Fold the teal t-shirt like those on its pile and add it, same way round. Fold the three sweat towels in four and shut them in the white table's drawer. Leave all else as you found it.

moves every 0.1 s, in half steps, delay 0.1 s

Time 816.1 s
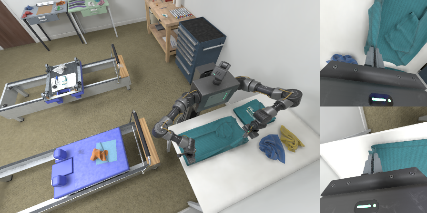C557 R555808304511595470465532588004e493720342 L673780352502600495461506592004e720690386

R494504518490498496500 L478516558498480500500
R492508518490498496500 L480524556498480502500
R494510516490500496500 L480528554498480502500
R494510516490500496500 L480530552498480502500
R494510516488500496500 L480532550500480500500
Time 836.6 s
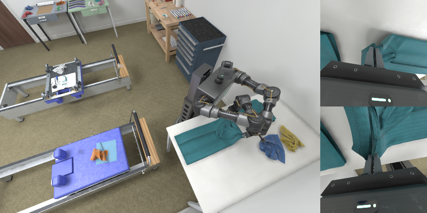C557 R658790409498600507406501465004e651703346 L678791356489599512407494464004e704704405

R472458490504500500500 L470458490502500502500
R472460490504500500500 L470460490502500502500
R476468492504500502500 L476468492502500502500
R482478494504500502500 L482476494
R492488498 L492488498
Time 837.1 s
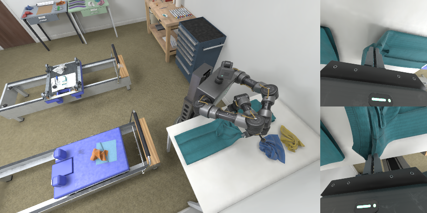C557 R651780406498599511406502465004e643695340 L671780353487598514407493464004e696697404

R498496500
hold
hold
hold
L498500500
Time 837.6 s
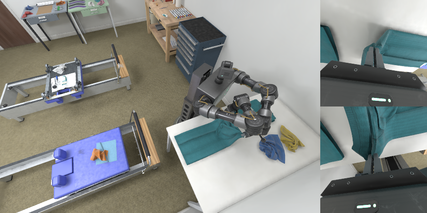C557 R650779406497599512406502465004e641694339 L670779353487598514407493464004e694696404

hold
L500500498
hold
hold
hold
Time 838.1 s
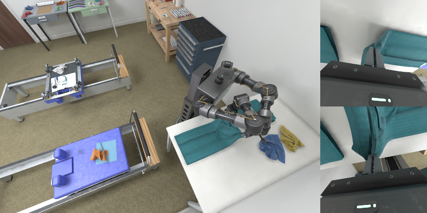C557 R650779406497599512406502465004e641695339 L670779353487598514407493464004e694697403

hold
R500500500
hold
L502500502 B500500498
R500500502 B500500496
R502500502500498500500 L504500502 B500500494
R502500504 L504500504500498500500 B500500492
R504500504500498500500 L508500504 B500500490
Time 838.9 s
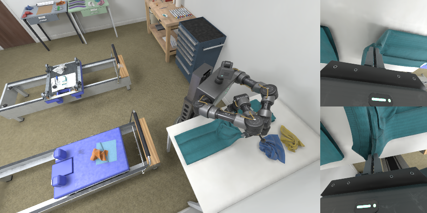C557 R650779406497599512406502465004e640695339 L669779352487598514407493465004e694696403

R504500504500498500500 L510498506500498500500 B500500488
R506500504500496500500 L512498508500496500500 B500500487
R508500506500496500500 L514500510500494500500 B500500485
R508500508500496500500 L518500512 B500500484
R510500510500494500500 L520500512500496500500 B500500482
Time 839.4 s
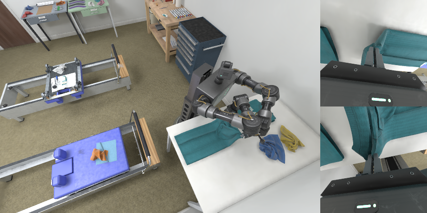C557 R649779405497599512406502467004e637695338 L668779351487598514406493466004e696696401

R510500510500494500500 L522500512500494500500 B500500481
R512500510500494500500 L524500514500492500500 B500500479
R512498510500492500500 L526500516500492500500 B500500478
R512498512500492500500 L528500516500492500500 B500500478
R514500512500492500500e510494514 L530498518502492500500 B500500477
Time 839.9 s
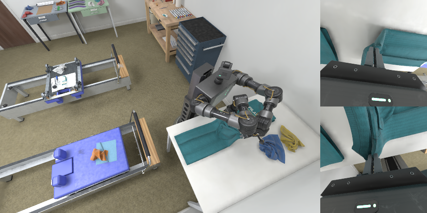C557 R648779404497599512405501468004e631695339 L666779351488598514406493468004e700696397

R516500512500492500500 L532498518500492500500 B500500476
R516500514500492500500 L532500518500492500500 B500500475
R516500514500492500500 L532500520500490500500 B500500475
R516500514500490500500 L534500520500490500500 B500500475
R516500514500490500500 L536498520500490500500 B500500474
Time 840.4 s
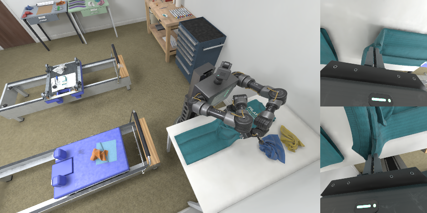C557 R648779404497599512405501469004e624694342 L665779350488598515405493468004e705696393

R516500514500490500500 L534500520500492500500 B500500475
R516500514500490500500 L534500520500490500500 B500500475
R516498514500490500500 L536500520502490500500 B500500476
R518498514500490500500 L536500522502490500500 B500500476
R516500514500492498500 L534500520500492498500 B500500477
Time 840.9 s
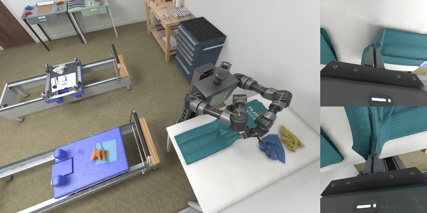C557 R648779404497599512405501469004e618694345 L665779350488598515405493469004e711697388

R516500514500492498500 L534498520500492498500 B500500478
R514500514500492500500 L532498518500490500500 B500500479
R514500512500490500500 L530500518500490500500 B500500481
R516500512500492500500 L530500518500492500500 B500500482
R514500512502492500500 L528500516500492500500 B500500483
